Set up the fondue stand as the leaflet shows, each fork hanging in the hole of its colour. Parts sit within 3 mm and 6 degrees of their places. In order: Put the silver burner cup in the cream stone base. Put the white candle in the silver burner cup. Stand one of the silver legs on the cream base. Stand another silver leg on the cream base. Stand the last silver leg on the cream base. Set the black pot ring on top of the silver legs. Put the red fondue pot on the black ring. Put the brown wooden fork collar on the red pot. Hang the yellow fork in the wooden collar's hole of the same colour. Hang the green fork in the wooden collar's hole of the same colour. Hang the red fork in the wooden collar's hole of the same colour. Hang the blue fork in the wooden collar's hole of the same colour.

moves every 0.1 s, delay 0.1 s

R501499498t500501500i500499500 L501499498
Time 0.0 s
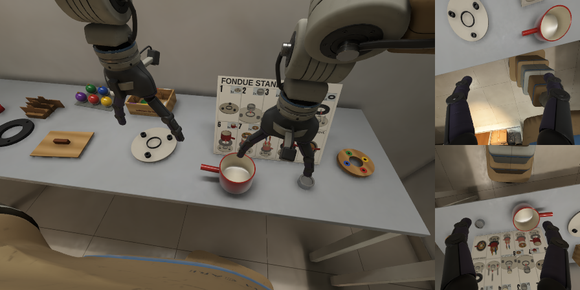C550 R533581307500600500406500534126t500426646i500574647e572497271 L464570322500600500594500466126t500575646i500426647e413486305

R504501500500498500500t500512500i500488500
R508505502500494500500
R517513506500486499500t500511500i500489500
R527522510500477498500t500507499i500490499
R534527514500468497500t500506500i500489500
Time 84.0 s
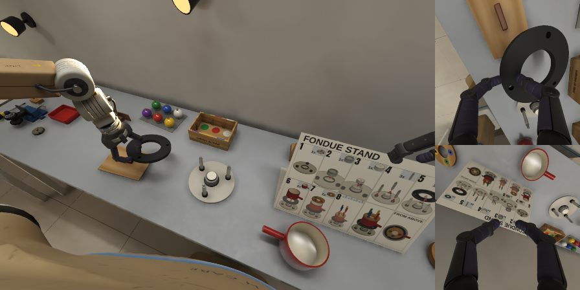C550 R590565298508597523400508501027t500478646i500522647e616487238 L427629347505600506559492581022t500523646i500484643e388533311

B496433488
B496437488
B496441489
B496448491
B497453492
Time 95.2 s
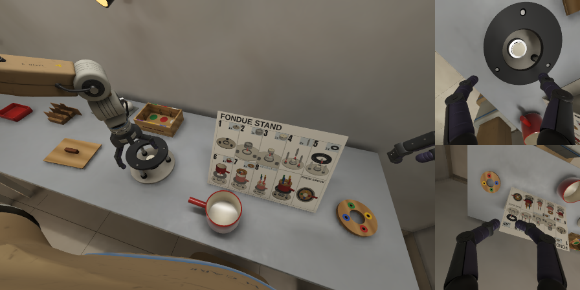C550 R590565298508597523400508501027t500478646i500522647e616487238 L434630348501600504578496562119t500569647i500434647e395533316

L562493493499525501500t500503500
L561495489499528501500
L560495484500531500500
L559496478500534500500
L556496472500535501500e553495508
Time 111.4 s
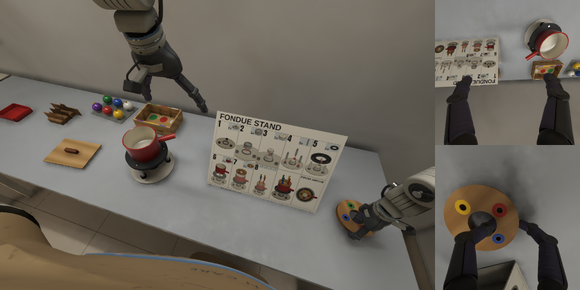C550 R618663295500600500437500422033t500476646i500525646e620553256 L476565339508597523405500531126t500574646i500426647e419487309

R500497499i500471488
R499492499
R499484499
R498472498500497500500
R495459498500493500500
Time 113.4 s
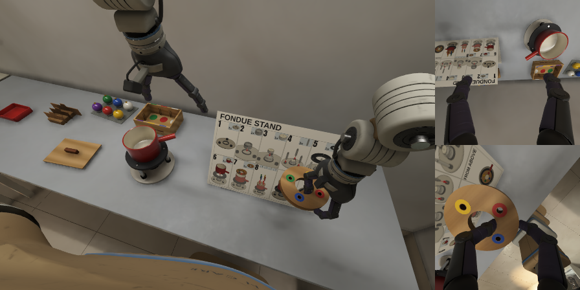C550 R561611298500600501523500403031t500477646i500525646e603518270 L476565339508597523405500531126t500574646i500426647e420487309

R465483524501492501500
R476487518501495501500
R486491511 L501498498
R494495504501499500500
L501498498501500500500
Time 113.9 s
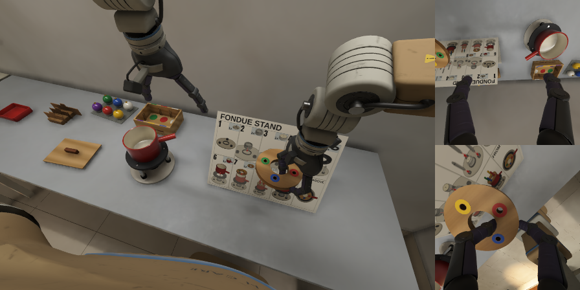C550 R548604308500600500533500405031t500477646i500525646e587514276 L477565339508597523405500531126t500574646i500426647e420487308

R501499499
hold
hold
B501502506
B503506517
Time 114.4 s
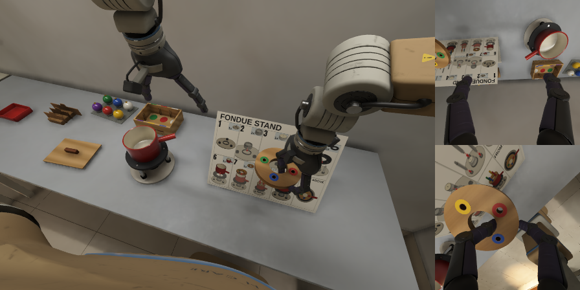C550 R547604309500600501533501406031t500477646i500525646e586514276 L476565339508597523405500531126t500574646i500426647e420487308

B505510529
B507515541
B509519552
B511522562
B511524568
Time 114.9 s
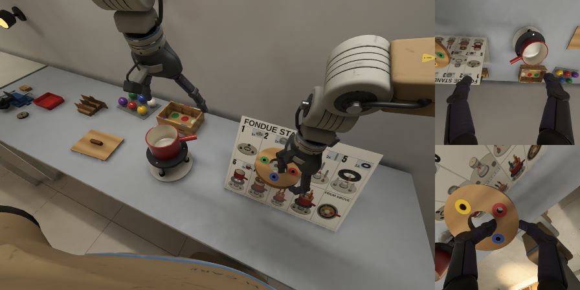C550 R547604309500600501533501406031t500477646i500525646e587514274 L476565339508597523405500531126t500574646i500426647e422487309

B512527575
B513528578
B513530582
B513530582
B512529578
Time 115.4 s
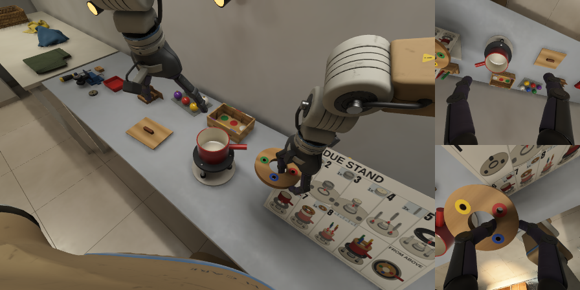C550 R547604309500600501533501406031t500477646i500525646e588514272 L476565339508597523405500531126t500574646i500426647e423487309

B512527574
B511525569
B510522562
B509518552
B507514540
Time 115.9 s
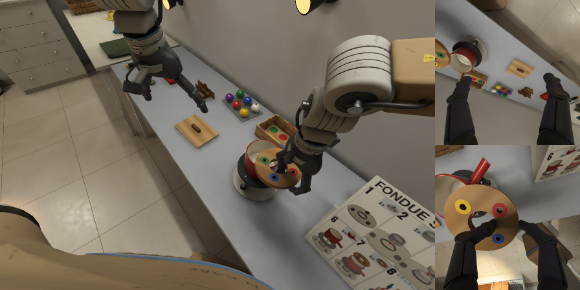C550 R548604308501600501533501406031t500477646i500525646e588514273 L477565339508597523405500531126t500574646i500426647e422487309

B505510529
B503506517
hold
hold
hold
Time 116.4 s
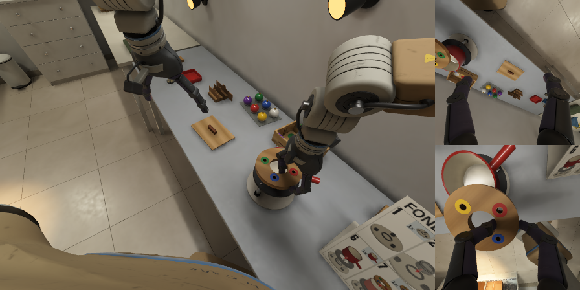C550 R548604308501600501533501406031t500477646i500525646e587514276 L477565339508597523405500531126t500574646i500426647e420487308

L500499499
hold
hold
hold
hold
R504498503
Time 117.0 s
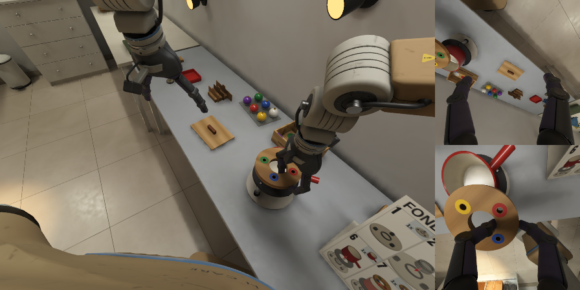C550 R548604309500600501533501406031t500477646i500525646e586514276 L476565339508597523405500531126t500574646i500426647e420487308

R509498510
R516499521
R521502529500501500500
R521511530501502500500
R518518525501502500500
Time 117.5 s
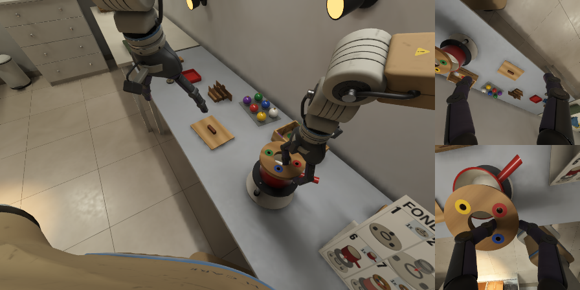C550 R553605317500600500533500406031t500477646i500525646e585515277 L476565339508597523405500531126t500574646i500426647e420487309

R510517513
R504512503
R501506499
R501503498
hold
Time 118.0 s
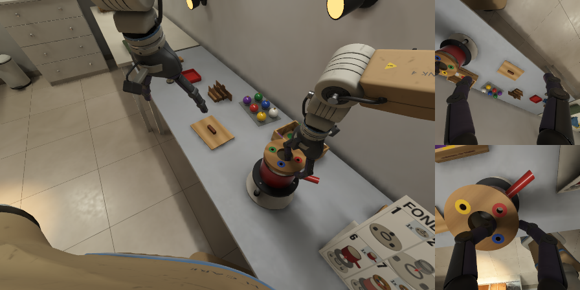C550 R558612324500600501531500405031t500477646i500525646e582521279 L476565339508597523405500531126t500574646i500426647e420487308

R500500498
hold
hold
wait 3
R502499498
hold
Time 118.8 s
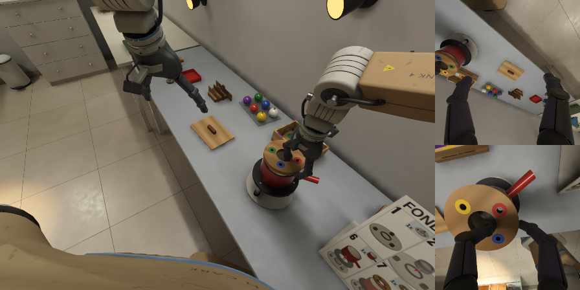C550 R558613324500600501531501405031t500477646i500525646e582522279 L476565339508597523405500531126t500574646i500426647e420487308

hold
hold
R501499498500500501500
R501502498
R501504499500500501500
R501504499
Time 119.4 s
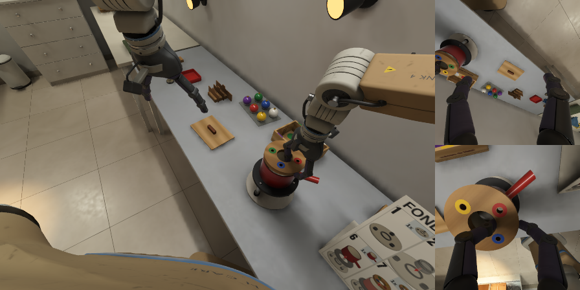C550 R558614324500600501531501405031t500477646i500525646e583522279 L476565339508597523405500531126t500574646i500426647e420487308

R501504499
R501505499
R501505499
hold
R501500498
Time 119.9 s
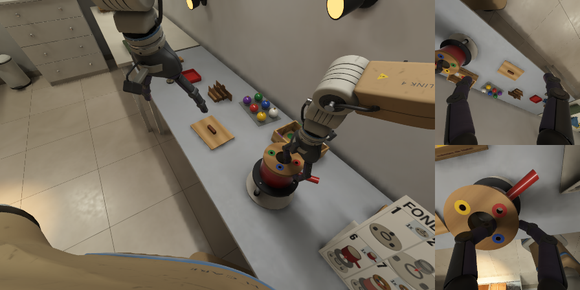C550 R558617325499600501531501405031t500477646i500525646e582524279 L476565339508597523405500531126t500574646i500426647e420487308

hold
hold
hold
R500501499t500510497i500485496
R500503499t500501500i500499500
Rt500498500i500502500
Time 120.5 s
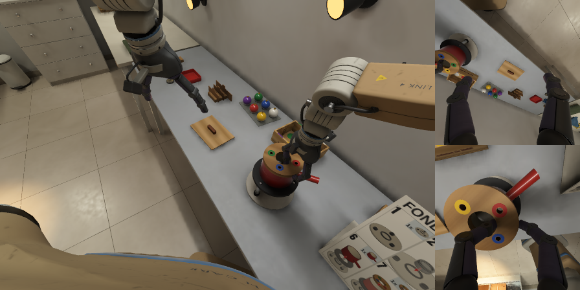C550 R558618325499600501531501405032t500476646i500525646e582525279 L477565339508597523405500531126t500574646i500426647e420487308

Rt500496500i500504500
R501500498t500491500i500508500
Rt500490500i500508500
Rt500494500i500505500
hold
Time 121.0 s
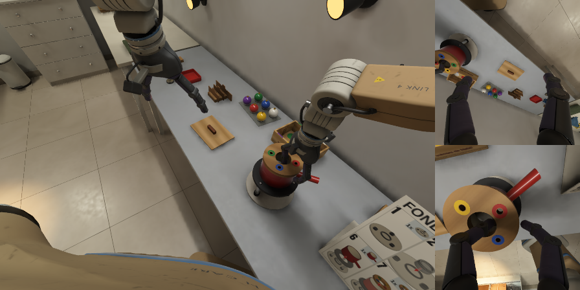C550 R558619325499600501531501405050t500466646i500533646e582526279 L476565339508597523405500531126t500574646i500426647e420487308

Rt500505500i500495500
Ri500495500
Rt500505500
R501499497t500505500i500495500
Rt500505500i500495500
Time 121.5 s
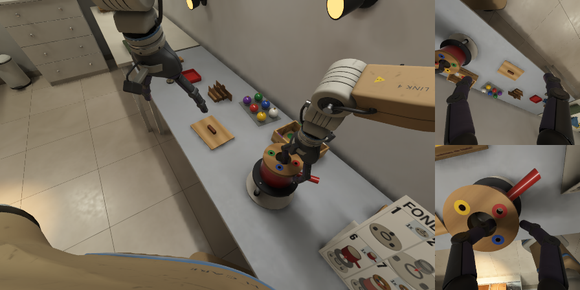C550 R558619325499600501531501405042t500471646i500529646e582526279 L476565339508597523405500531126t500574646i500426647e420487308

Rt500505500i500495500
Rt500501500i500495500
Rt500502499i500498499
Rt500510497i500487496
Rt500517494i500477491
R500498498500499500500t500520493i500472489
R500498497500498500500
Rt500519493i500472489
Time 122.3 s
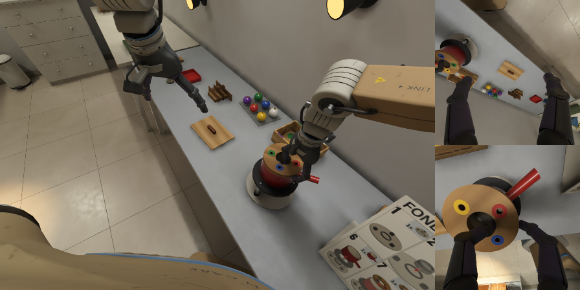C550 R558619324499600501532501405032t500476645i500524646e582525279 L476565339508597523405500531126t500574646i500426647e420487308

Rt500513496i500481494
Rt500503499i500496499
Rt500498500i500502500
Rt500496500i500504500
Rt500493500i500506500
Rt500492500i500508500
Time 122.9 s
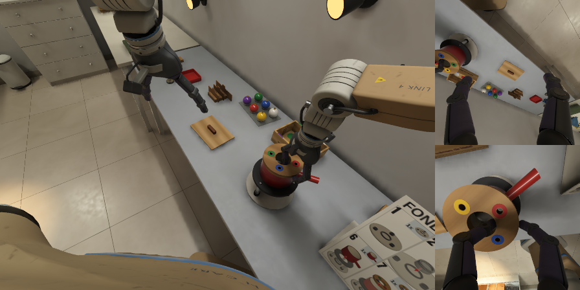C550 R558619324499600501533501406038t500473646i500527646e582525279 L476565339508597523405500531126t500574646i500426647e420487308

Rt500494500i500505500
hold
hold
hold
R501493498i500501500
R502485499500501501500t500505500i500495500
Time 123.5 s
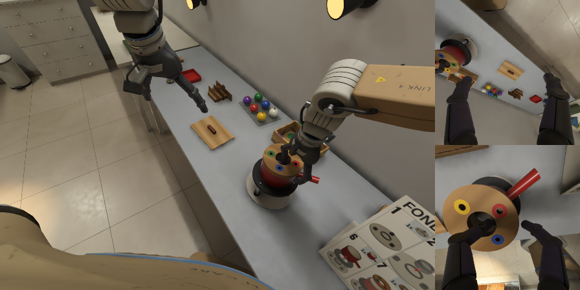C550 R558618324499600501533501406050t500466646i500533646e582525279 L476565339508597523405500531126t500574646i500426647e420487308

R506476499501504501500t500511500i500489500
R515471500503507502500t500511500
R532473503504511503500t500502500i500496500
R548477506504513503500t500508498i500487497
R559481508504513503500t500502500i500497500
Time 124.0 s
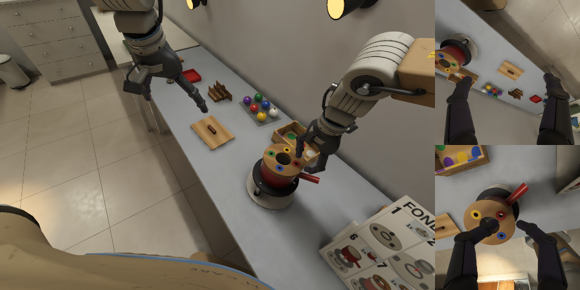C550 R567607326496600505521506402032t500475646i500524646e590519276 L477565339508597523405500531126t500574646i500426647e420487308

R561486509504512503500t500510497i500487496
R563489509504512504500t500500501i500500501
R562490507504513504500t500507498i500490497
R563490502505516505500t500496502i500506503
R561490496505517506500i500506502
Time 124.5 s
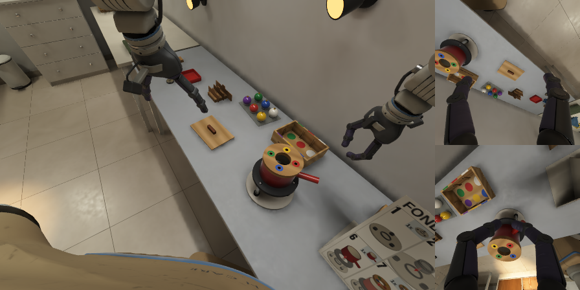C550 R599600331491599513497513401014t500483644i500513644e606517268 L476565339508597523405500531126t500574646i500426647e419487308

R562490488506519507500
R559489479506520508500
R556489469505521509500
R550490462505520510500
R544490454504519510500
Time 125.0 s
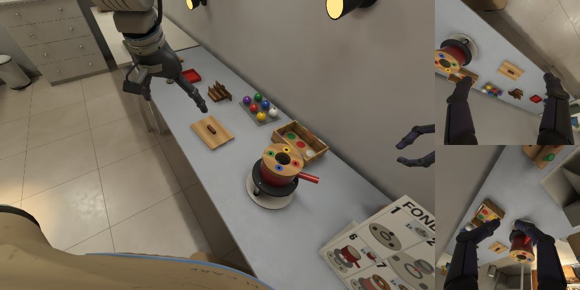C550 R629595322484595527461519410025t500478646i500520646e624519252 L476565339508597523405500531126t500574646i500426647e419487308

R539491449504518510500e529503443
R534492445503517509500
R530495444502516510500
R530502444502517511500
R529512446503517512500
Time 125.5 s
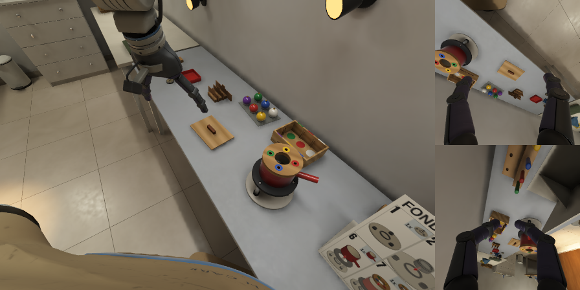C550 R649592296478589539432515428025t500478646i500521646e638522222 L476565339508597523405500531126t500574646i500426647e419487309

R524528453502517512500
R519541462502516512500
R511546477502513510500
R505543487501509507500
R501530495501505504500
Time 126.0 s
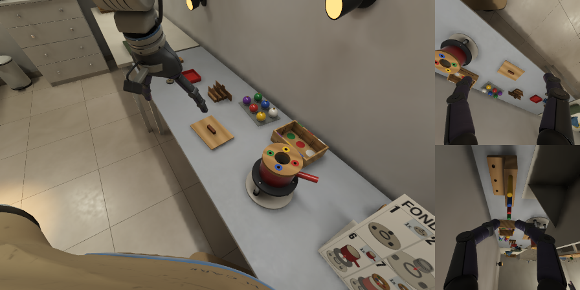C550 R659610278473583549414501450025t500478646i500521646e640533204 L476565340508597523405500531126t500574646i500426647e419487309

R499517498
R498507499
R498502499
R499500500
R499500500
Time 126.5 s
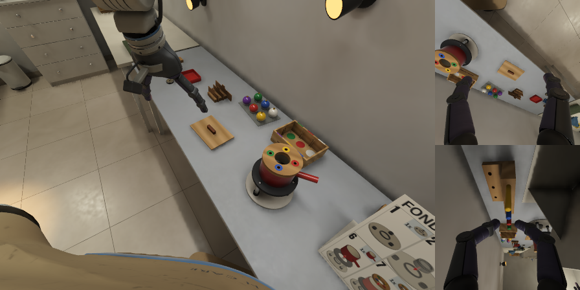C550 R659618277472582551412500452025t500478646i500521646e640536204 L476565340508597523405500531126t500574646i500426647e419487309

hold
hold
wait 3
R497497500
R496497501
hold
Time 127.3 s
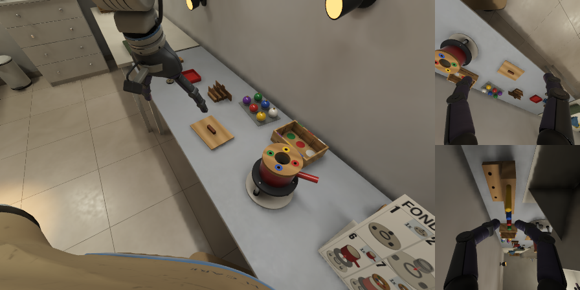C550 R659618277472582551412500452025t500478646i500521646e640537204 L476565340508597523405500531126t500574646i500426647e419487309

hold
hold
R499505498
R500512497499500499500
R500520497
R499524498t500505500i500496500
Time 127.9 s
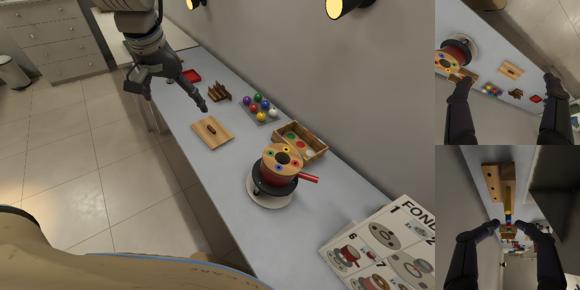C550 R659621277472582550412500452025t500478646i500521646e641537205 L476565340508597523405500531126t500574646i500426647e419487309

R498519499
R498512499i500495500
R499505499t500505500i500495500
R499502499t500505500i500495500
Ri500495500
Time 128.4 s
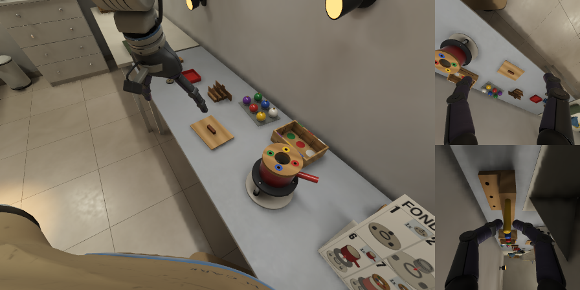C550 R659630276473582550412500452016t500484646i500516646e640541208 L476565340508597523405500531126t500574646i500426647e419487309

Rt500501500i500499500
Rt500504498i500493497
Rt500509496i500486494
Rt500513494i500481491
R499492499
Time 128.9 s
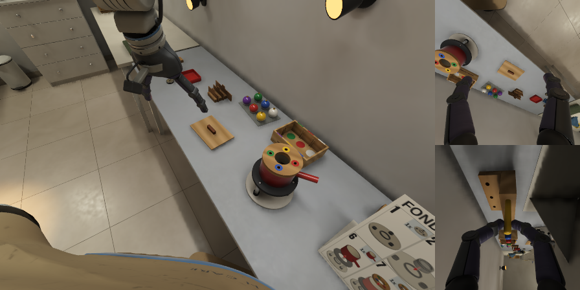C550 R659630277473582550412500452011t500486646i500514646e640541208 L476565340508597523405500531126t500574646i500426647e419487309

R498484499i500482492
R498471499
R498462499
R499454500
R499452500
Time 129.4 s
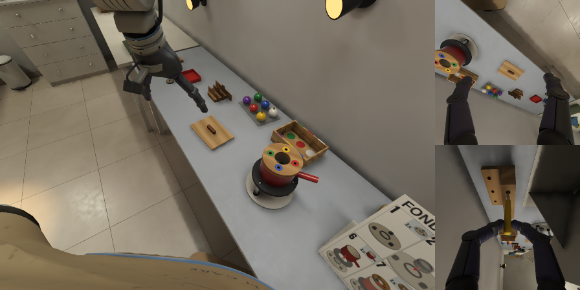C550 R659621276473582550412500452009t500487645i500513646e640537204 L476565340508597523405500531126t500574646i500426647e419487309

R498449499500498501500
R498448500500496501500
R494446506500494500500e499478515
R488450514499492500500
R479462526500491500500
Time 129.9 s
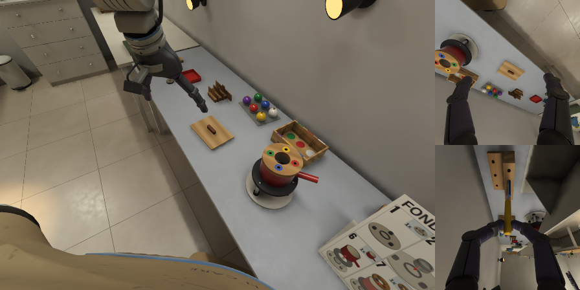C550 R659598277471582550414500450009t500487645i500513646e640530203 L476565340508597523405500531126t500574646i500426647e419487309

R471477536500490500500
R465485543500490500500
R465489543500490501500
R464490543500490501500
R464490543500490500500
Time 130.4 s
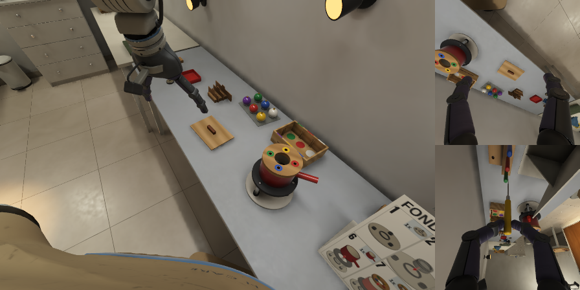C550 R645584295463582543424500435009t500487645i500513646e639522220 L476565340508597523405500531126t500574646i500426647e419487309

R462490542500489500500
R460490539501489500500
R457490537501489500500
R457490534501489500500
R453490532500489500500
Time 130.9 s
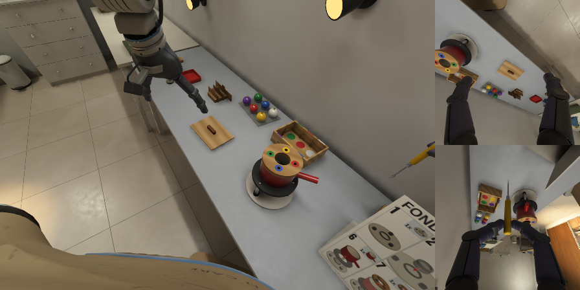C550 R626580317455582535438500421009t500487645i500513646e631518242 L476565339508597523405500531126t500574646i500426647e419487309

R452490528500489500500
R449490525501489500500
R448490522501489500500
R447491519500490500500
R447491516500491500500
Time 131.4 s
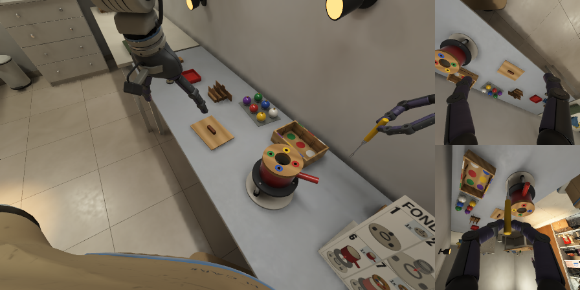C550 R601575332449582525456500410009t500487645i500513646e616515259 L476565339508597523405500531126t500574646i500426647e419487309

R446491514501491500500
R447491513501491500500
R445492513500491500500
R448495513500492500500
R458506510501493500500
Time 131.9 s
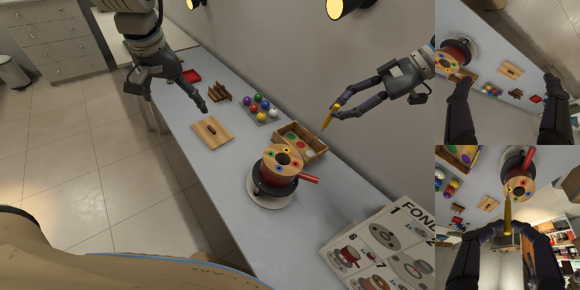C550 R574571340446582516471500404009t500487645i500513646e599512271 L476565339508597523405500531126t500574646i500426647e419487309

R472517505501495501500
R486518501500497501500
R497513499
R501508497
R501504497501500500500
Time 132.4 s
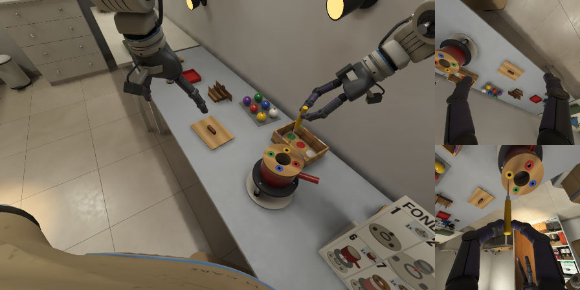C550 R560578344444582511479499402009t500487645i500513646e589517276 L476566339508597523405500531126t500574646i500426647e420487308

R500501497
R499500497
hold
hold
hold
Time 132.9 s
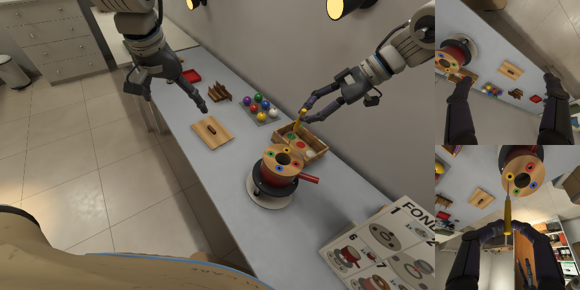C550 R560579344444582512479500402009t500487645i500513646e590518276 L476565339508597523405500531126t500574646i500426647e420487308

hold
hold
R501499495
R502500494
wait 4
R499501497
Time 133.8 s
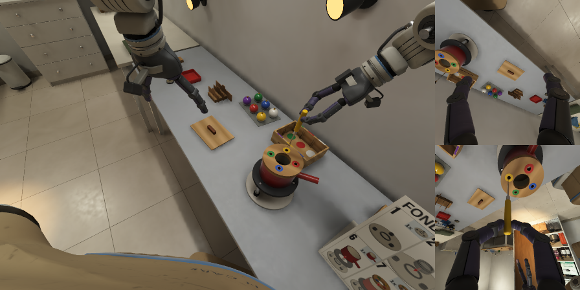C550 R561579343444582512479500402009t500487645i500513646e592518275 L476565339508597523405500531126t500574646i500426647e420487308

R499503497499500500500
R499505497
R499505497
R499505497
R499504497
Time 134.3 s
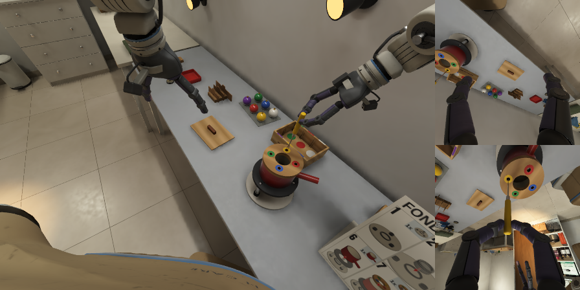C550 R561582343444582511479499402009t500487645i500513646e591519276 L476566339508597523405500531126t500574646i500426647e420487308

R499505497
R500505497
R500505497
hold
R500500497
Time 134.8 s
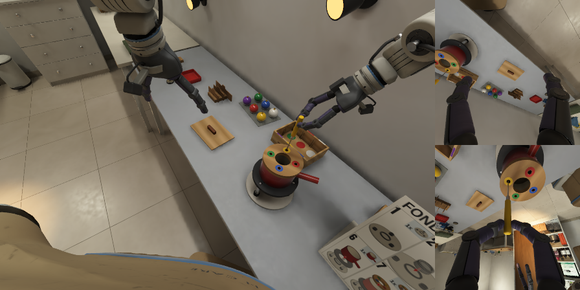C550 R560585343444582511480499402009t500487645i500513646e591521276 L476565339508597523405500531126t500574646i500426647e420487308

hold
hold
R500504497
R500510497
R500519497
R500526497
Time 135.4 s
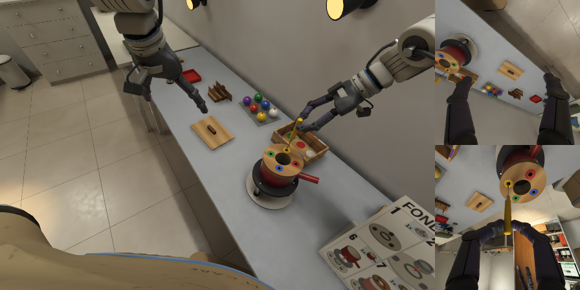C550 R560588344444582511480499402009t500487645i500513646e592522276 L476565339508597523405500531126t500574646i500426647e420487308

R500527497
R500525497
R499520497
R499515497500500500500t500509496i500486494
R500508497t500503499i500495498
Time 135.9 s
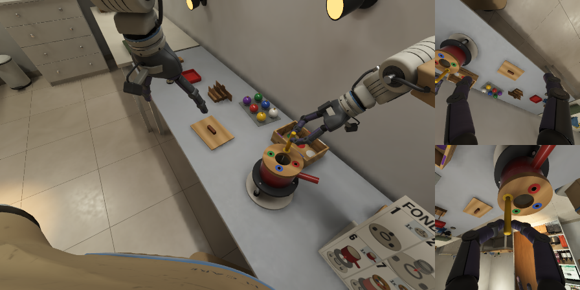C550 R560601343444582511480499402009t500487645i500513646e592530277 L476565339508597523405500531126t500574646i500426647e419487308

R500505497t500499500i500501500
Rt500497500i500503500
Rt500495500i500505500
Rt500493500i500507500
hold
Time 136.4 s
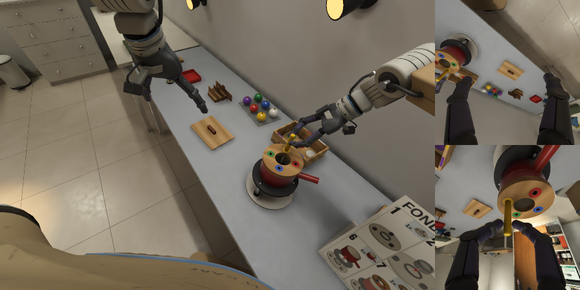C550 R560603343444582511480499402016t500483646i500516646e591532278 L476565339508597523405500531126t500574646i500426647e420487308

hold
Ri500501500
R500497497
R500492497
R500484497
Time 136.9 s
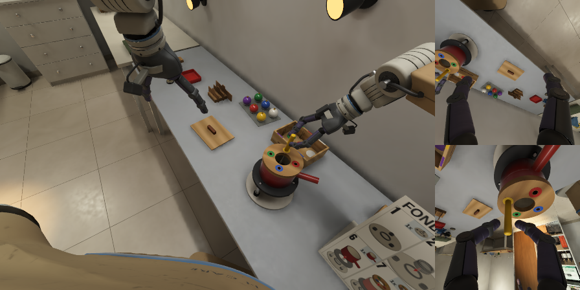C550 R560603343444582511480499402026t500479646i500521646e591532277 L476565339508597523405500531126t500574646i500426647e420487308

R501471496500501500500
R504460494499503499500
R515454488498506498500
R527455482498508497500
R541464475498509497500
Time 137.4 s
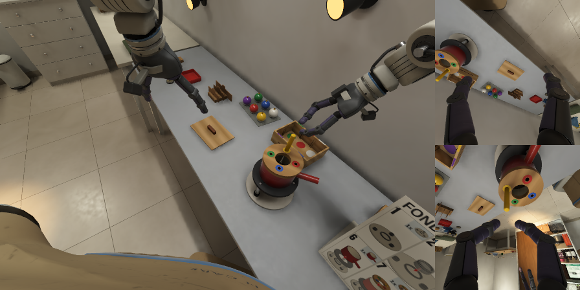C550 R565586341447584513474498404026t500479646i500521646e596522275 L476566339508597523405500531126t500574646i500426647e420487308

R549477470497508497500
R554487468497508497500
R555493468497508497500
R555497468497508497500
R554499469498508497500
